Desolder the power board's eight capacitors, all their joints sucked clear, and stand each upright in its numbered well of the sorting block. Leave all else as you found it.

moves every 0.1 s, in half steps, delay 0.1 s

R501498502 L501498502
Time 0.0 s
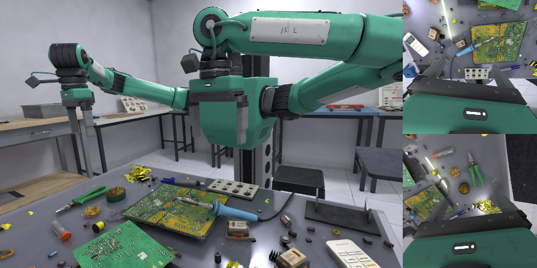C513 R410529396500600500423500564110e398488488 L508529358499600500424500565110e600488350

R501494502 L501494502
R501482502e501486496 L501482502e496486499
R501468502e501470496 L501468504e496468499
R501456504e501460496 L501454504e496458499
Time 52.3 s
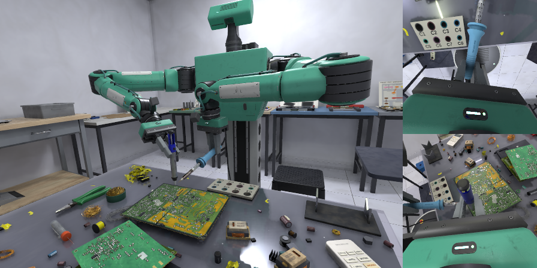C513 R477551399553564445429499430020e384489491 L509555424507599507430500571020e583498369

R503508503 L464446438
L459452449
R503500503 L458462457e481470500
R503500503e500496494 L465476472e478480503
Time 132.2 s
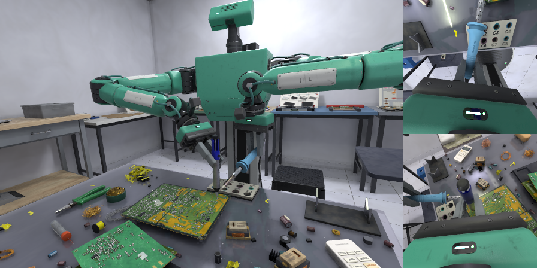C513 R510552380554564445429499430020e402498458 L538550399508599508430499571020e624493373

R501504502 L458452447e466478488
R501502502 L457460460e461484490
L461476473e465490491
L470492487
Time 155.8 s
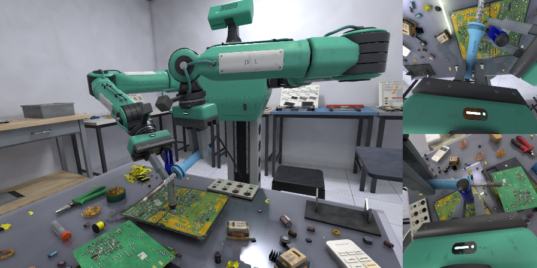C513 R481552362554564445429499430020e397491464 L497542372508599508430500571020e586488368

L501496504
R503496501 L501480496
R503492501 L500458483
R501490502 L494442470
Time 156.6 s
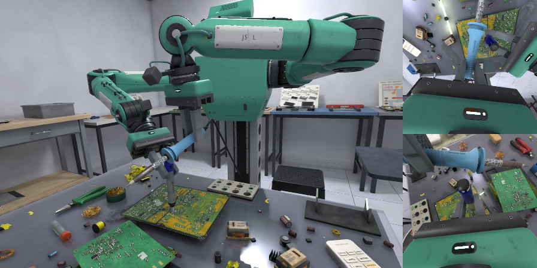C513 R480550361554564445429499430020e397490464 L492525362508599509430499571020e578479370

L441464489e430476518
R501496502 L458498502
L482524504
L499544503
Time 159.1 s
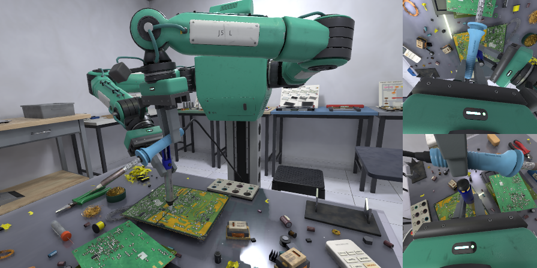C513 R480549361554564445429499430020e397490464 L484527358508599508430500571020e573480370

L555498513
R503500503 L555508532
L556518544
L556524551e553512494
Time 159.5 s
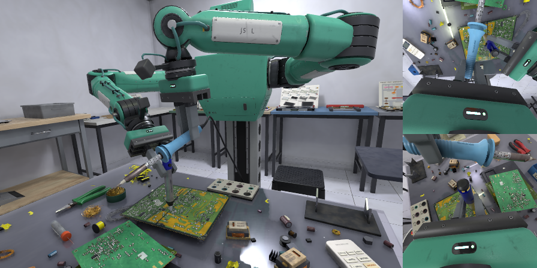C513 R480549361554564445429499430020e397490464 L496528362508599507430500571020e586482368

L551538554
L545548556
R501500502 L538558561
L531564565
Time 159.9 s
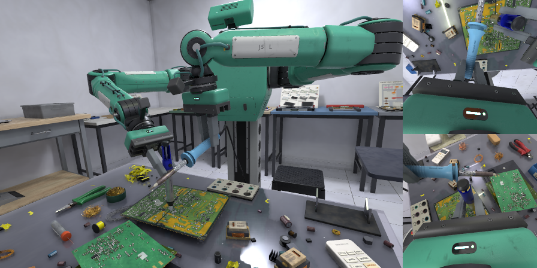C513 R480549361554564445429499430020e397490464 L506538374508599508430500571020e596487368

L525568567500500500500
L522566564e509532501
L514558559
L506548549
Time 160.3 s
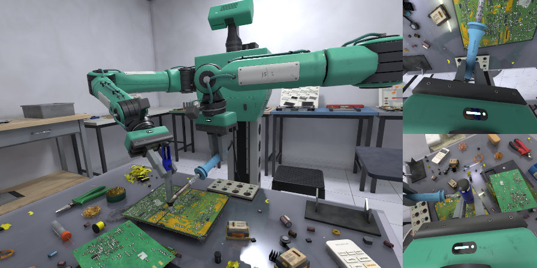C513 R480549361554564445429499430020e397490464 L511553387508599507430500571020e598494368

R501500502 L500540538
L496530527
L495522516
L493514509
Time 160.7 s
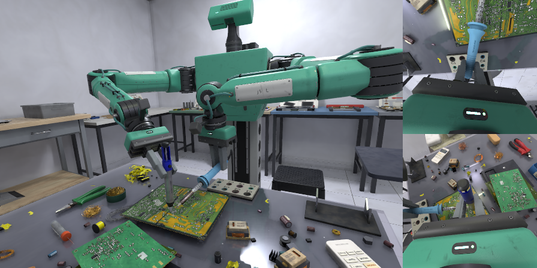C513 R480550361554564445429499430020e397490464 L511561395508599508430500571020e596499368

hold
hold
hold
L501498502
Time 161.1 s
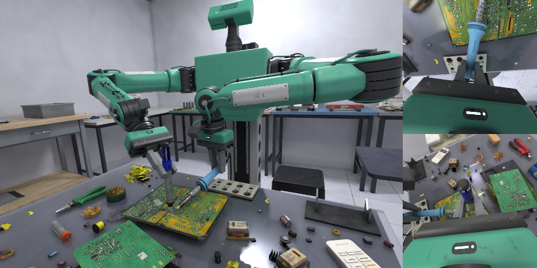C513 R480549361554564445429499430020e397490464 L510563395508599508430500571020e595500368

hold
hold
L499502503
L499504503
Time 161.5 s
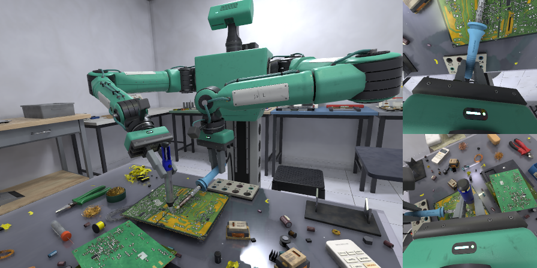C513 R480549361554564445429499430020e397490464 L510563395508599508430500571020e595500369

L499506503
L501506504
L503502503
hold
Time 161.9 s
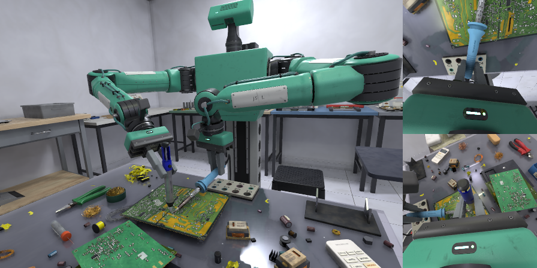C513 R480549361554564445429499430020e397490464 L509565395507599507430500571020e595501369

hold
hold
hold
hold
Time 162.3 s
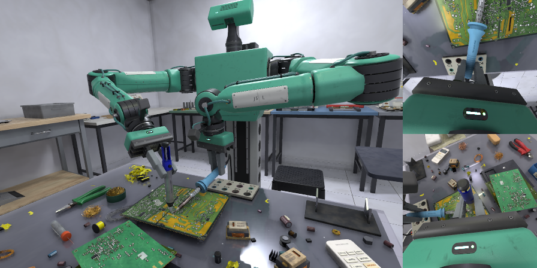C513 R480549361554564445429499430020e397490464 L509565395507599507430500571020e595501369

hold
hold
hold
hold
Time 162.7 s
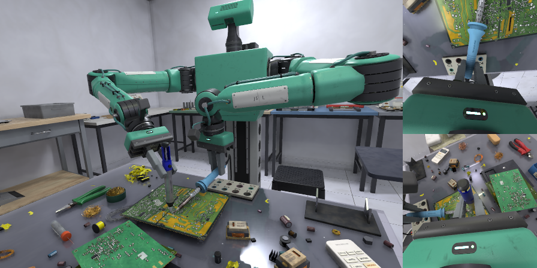C513 R480549361554564445429499430020e397490464 L509565395508599507430500571020e595501369

hold
hold
hold
hold
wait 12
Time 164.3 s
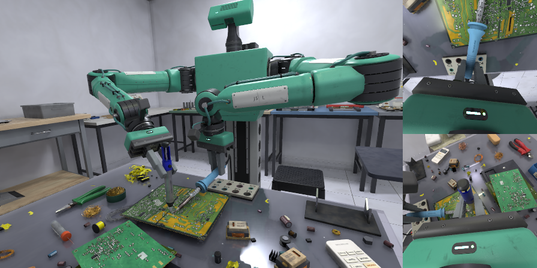C513 R480549361554564445429499430020e397490464 L509565395508599507430500571020e595501369

hold
hold
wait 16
L504494499
L511476483
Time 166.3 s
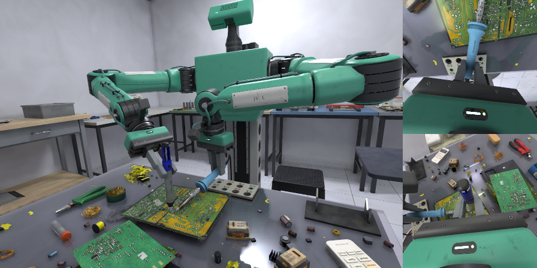C513 R480549361554564445429499430020e397490464 L510564395508599508430500571020e595501369

R503498503 L518456466
R506504506 L510444450
R510510509 L494442439e499466498
R507510508 L476444436e482466498
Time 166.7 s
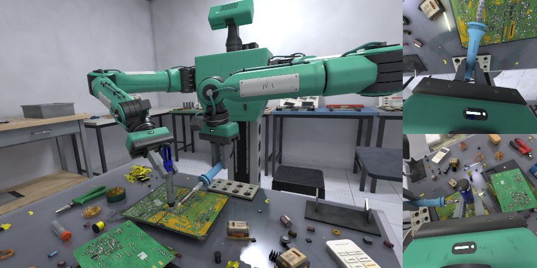C513 R481551362554564445429499430020e397490464 L511554385508599508430500571020e599495368

R502506506 L464446438e470468498
R501504504 L458452447
R501500502 L457458456
L463474473
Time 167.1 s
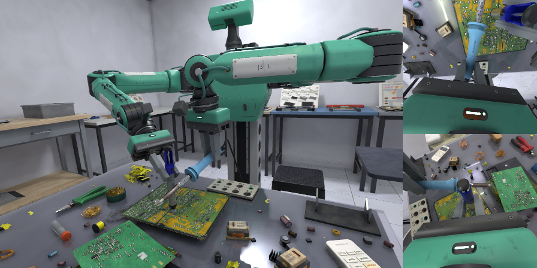C513 R481552362554564445429499430020e397491464 L502543372508599508430500571020e591489368

L473490488
L482498502
L487498511
L493498509
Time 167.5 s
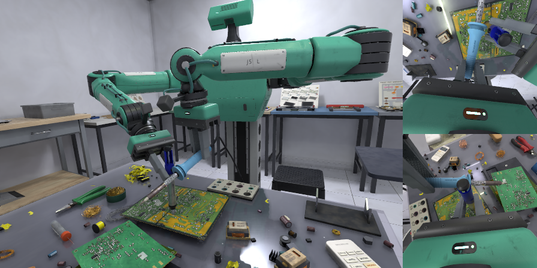C513 R481552362554564445429499430020e397491464 L497542372508599508430500571020e586488368

hold
hold
hold
hold
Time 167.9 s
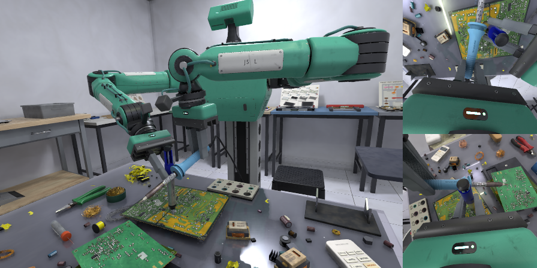C513 R481552362554564445429499430020e397491464 L497542372508599508429500571020e586488368

R503496501 L501476491
R503492501 L501452478
R500488500 L491436467
R500488500 L478432461
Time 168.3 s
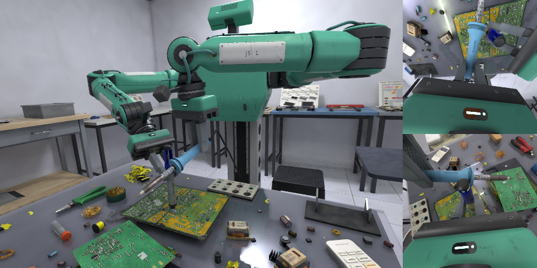C513 R481551362554564445429499430020e397491464 L496534367508599508430500571020e585485368

R497488497 L463428455e450458509
R496486495 L450424454
R497490499 L442444473
L443472494
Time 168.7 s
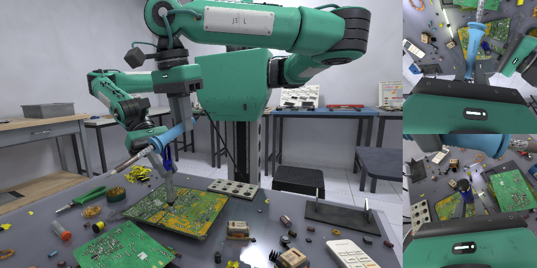C513 R480549361554564445429499430020e397490464 L486520358508599508430500571020e573477371

L465506504
L487532505
L501546502
L503546501
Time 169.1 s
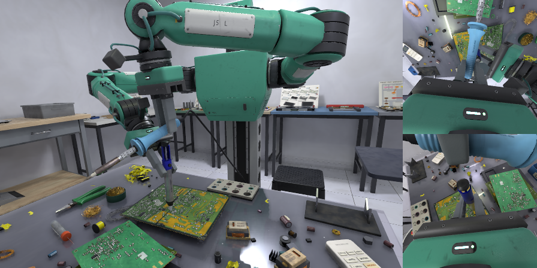C513 R480549361554564445429499430020e397490464 L481525359508599508430500571020e568480372

L503544503
L503536503
L503524501
hold
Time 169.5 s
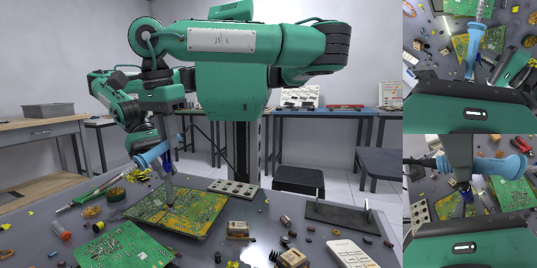C513 R480551361553565446429500430020e397491464 L481532359507599508430499571020e569484371

hold
hold
hold
hold
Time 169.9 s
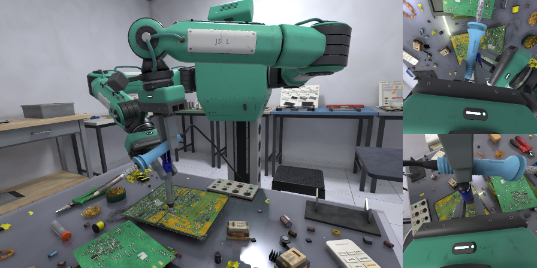C513 R480550361554565446429500430020e397491464 L481532359507599508430499571020e569484371

hold
hold
hold
hold
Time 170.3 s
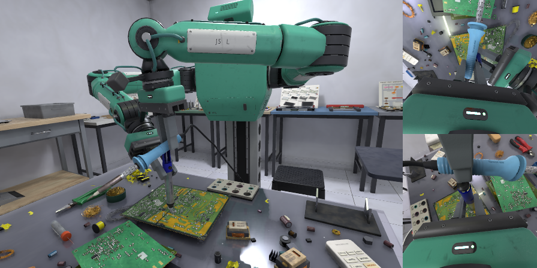C513 R480550361554565446429500430020e397491464 L481532359507599508430499571020e569484371

hold
hold
hold
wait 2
L504494501e494490502
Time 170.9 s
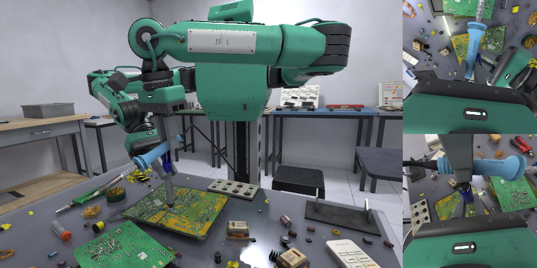C513 R480550361554565446429500430020e397491464 L481532359507599508430499571020e569484371

L506480500501500497500
L515478499
L523480498
L536482494
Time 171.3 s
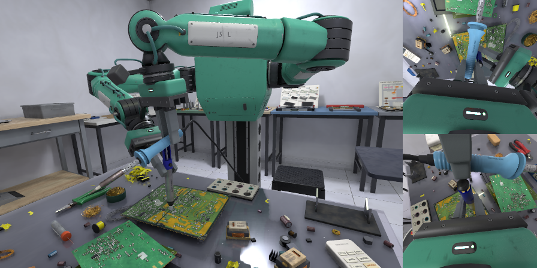C513 R480548361554564445429499430020e397490464 L483528358508599509430500571020e571481371

L547488496
L555498513
L557508531
L556518544
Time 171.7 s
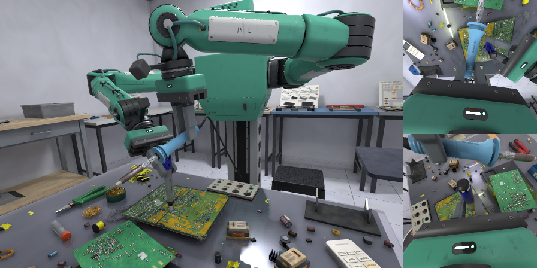C513 R480549361554564445429499430020e397490464 L494528361508599508430500571020e582481369

R501500502 L554524551e553512494
L548536553
L545548556
L538560561
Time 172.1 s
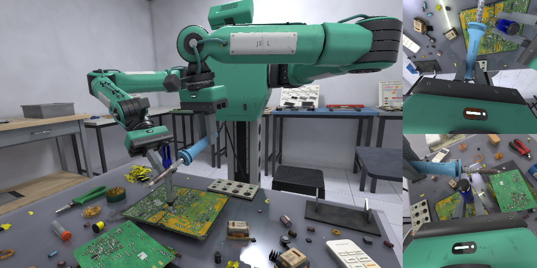C513 R480549361554564445429499430020e397490464 L505536372508599508430500571020e594485368

R503500501 L531564565
L525564567
L521564567e511528501
L514560559e496526501
